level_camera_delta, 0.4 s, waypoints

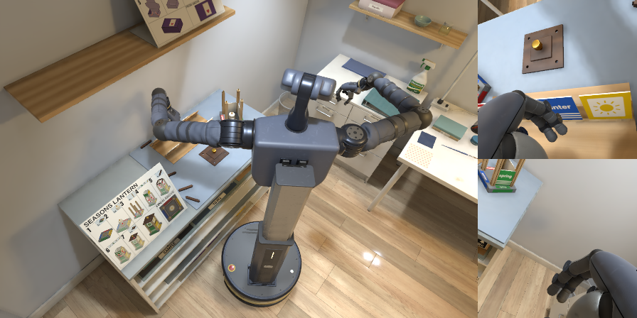R 605 1086 1240, 0 100 0, -68 0 74, 24, tips 15 27 125, 23 67 125, 6 66 125, -10 40 66, -22 39 60. L -337 1252 1161, -37 93 6, -92 -37 14, 29, tips 15 -25 124, 24 -69 125, 6 -69 125, -10 -40 66, -21 -39 60. Base. Camera 1415, 3 79 61, 100 -4 0

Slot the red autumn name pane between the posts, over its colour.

R500500500t500500500i501501500m500500500r500500499l500500500 L443542475505559510499t500500500i500500500m500500500r500500500l500500500 B500500500
